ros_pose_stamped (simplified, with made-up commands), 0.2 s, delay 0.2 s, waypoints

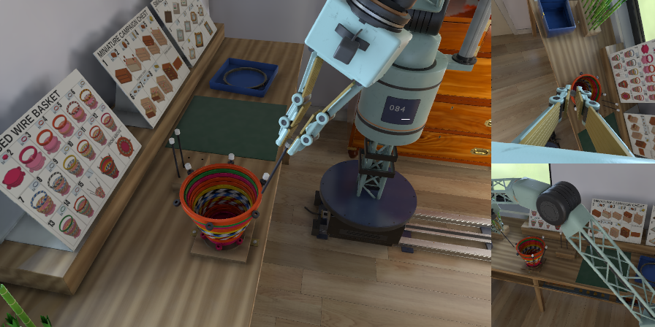R 956 -368 443, 7 -39 -92, -42 -85 33, 13. Base. Camera 1506 -341 859, -74 -15 -66, -20 98 0
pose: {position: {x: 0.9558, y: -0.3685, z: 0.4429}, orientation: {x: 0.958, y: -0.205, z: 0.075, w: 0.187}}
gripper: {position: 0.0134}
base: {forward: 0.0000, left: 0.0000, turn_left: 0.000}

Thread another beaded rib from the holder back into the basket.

pose: {position: {x: 0.9615, y: -0.3663, z: 0.4129}, orientation: {x: 0.956, y: -0.217, z: 0.082, w: 0.178}}
gripper: {position: 0.0000}
base: {forward: 0.0000, left: 0.0001, turn_left: 0.000}
